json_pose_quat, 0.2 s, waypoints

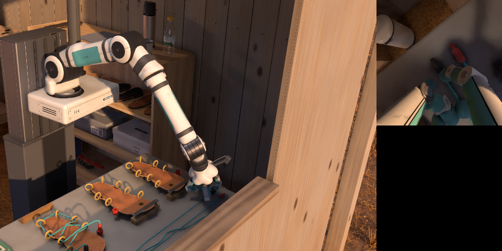R 692 88 36, 6 50 -86, -11 -86 -50, 37, tips 0 25 108, 14 -4 147, 16 22 108, -16 21 108, -13 -4 147. Base. Camera 1317 -1232 975, -44 79 -43, 86 51 7
{"arm": {"position": [0.692, 0.088, 0.036], "rotation": [0.259, -0.964, 0.063, -0.015], "gripper": 0.037, "thumb": [0.000, 0.025, 0.108], "index": [0.014, -0.004, 0.147], "middle": [0.016, 0.022, 0.108], "ring": [-0.016, 0.021, 0.108], "little": [-0.013, -0.004, 0.147]}, "base": [0.000, 0.000, 0.000]}

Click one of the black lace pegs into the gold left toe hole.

{"arm": {"position": [0.693, 0.090, 0.025], "gripper": 0.036, "thumb": [0.000, 0.025, 0.107], "index": [0.013, -0.004, 0.147], "middle": [0.016, 0.021, 0.108]}}
